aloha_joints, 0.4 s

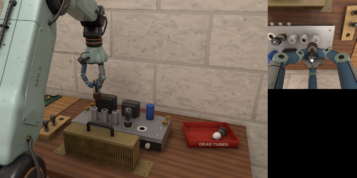R joints -14 19 82 -2 70 -47, 504 120 1095, 1 1 -100, 49 87 1, 22, tips 0 -19 145, 16 9 146, -17 11 146. Torso joints 264. Base. Camera -232 -325 1408, 87 34 -37, 37 -93 0
[-0.236, 0.331, 1.433, -0.031, 1.225, -0.817, 0.16, 0.000, -0.019, 0.145, 0.016, 0.009, 0.146, -0.017, 0.011, 0.146, 0.264, 0.000, 0.000, 0.000]

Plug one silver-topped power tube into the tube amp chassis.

[0.001, 0.288, 1.457, 0.001, 1.241, -1.061, 0.13, 0.000, 0.010, 0.128, -0.020, -0.011, 0.117, 0.017, -0.010, 0.119, 0.264, 0.000, 0.000, 0.000]
